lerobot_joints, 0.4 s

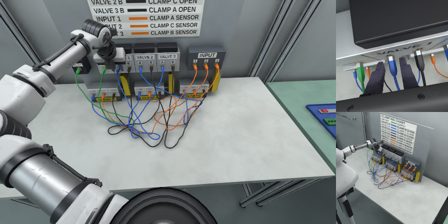R joints -65 101 83 90 -87 -69 -28, 869 181 225, 51 0 -86, 0 -100 0, 28. Torso joints 662. Base. Head -4 48. Camera 249 -5 602, 67 -5 -74, -7 -100 0
{"j1.pos": -65.3, "j2.pos": 101.3, "j3.pos": 83.0, "j4.pos": 90.0, "j5.pos": -87.3, "j6.pos": -69.3, "j7.pos": -27.7, "grip.pos": 26, "t1.pos": 661.8, "forward.pos": 0.0, "left.pos": 0.0, "turn_left.pos": 0.0, "pan.pos": -4.0, "tilt.pos": 48.0}

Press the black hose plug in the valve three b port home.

{"j1.pos": -66.5, "j2.pos": 101.8, "j3.pos": 82.0, "j4.pos": 91.5, "j5.pos": -87.7, "j6.pos": -69.9, "j7.pos": -28.2, "grip.pos": 21, "t1.pos": 661.9, "forward.pos": 0.1, "left.pos": 0.0, "turn_left.pos": 0.0, "pan.pos": -4.0, "tilt.pos": 48.0}
